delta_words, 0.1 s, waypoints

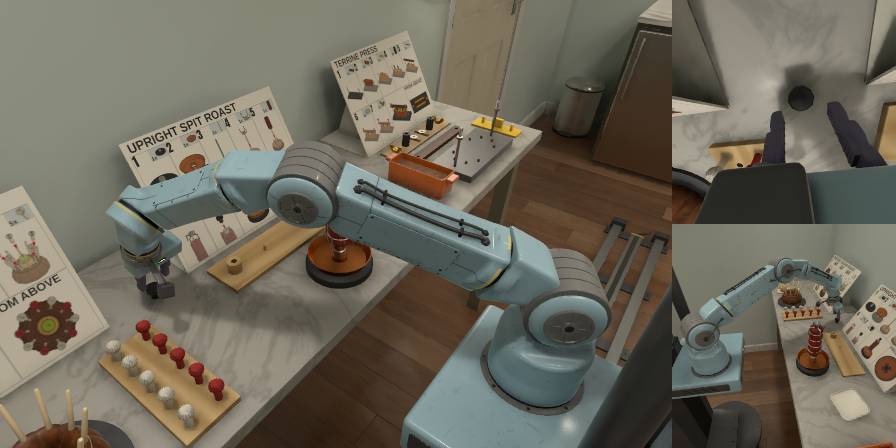R -371 663 695, -22 96 15, 58 1 81, 44. Base. Camera 722, 0 60 80, 100 -1 0

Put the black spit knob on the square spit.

R left 1 down 4 away 2 tipaway 0 B500501500
